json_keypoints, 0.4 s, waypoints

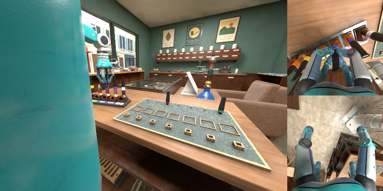R 341 -299 1128, 0 0 -100, 0 100 0, 126, tips 0 -73 123, 72 0 123, 0 72 123, -72 0 123. L 235 678 982, 2 -1 -100, 90 -43 2, 14, tips 0 14 123, 13 0 123, 0 -14 123, -15 0 123. Base. Head 58 16. Camera 126 80 1065, 50 82 -28, 85 -53 0
{"right": {"points": [341.4, -299.4, 1248.0, 341.1, -371.9, 1127.7, 340.9, -225.8, 1128.4], "thumb": [0.0, -72.6, 123.2], "index": [72.4, 0.0, 123.3], "middle": [0.0, 72.4, 123.3], "ring": [-72.4, 0.0, 123.3]}, "left": {"points": [233.1, 679.7, 1102.4, 250.8, 670.6, 982.8, 220.0, 685.4, 982.0], "thumb": [0.0, 14.0, 123.1], "index": [12.7, 0.0, 122.7], "middle": [0.0, -13.6, 123.4], "ring": [-14.7, 0.0, 123.1]}, "base": [0.0, 0.0, 0.000], "head": [1.018, 0.287]}

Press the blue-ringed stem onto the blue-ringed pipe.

{"right": {"points": [341.4, -299.5, 1248.0, 341.1, -372.0, 1127.7, 340.9, -225.9, 1128.4]}, "left": {"points": [233.3, 679.8, 1084.8, 244.7, 673.7, 965.1, 226.5, 682.5, 964.6], "thumb": [0.5, 5.5, 118.6], "index": [4.1, 0.0, 118.6], "middle": [2.5, 0.0, 116.2], "ring": [-3.4, 0.0, 117.7]}, "base": [0.0, 0.1, 0.000]}
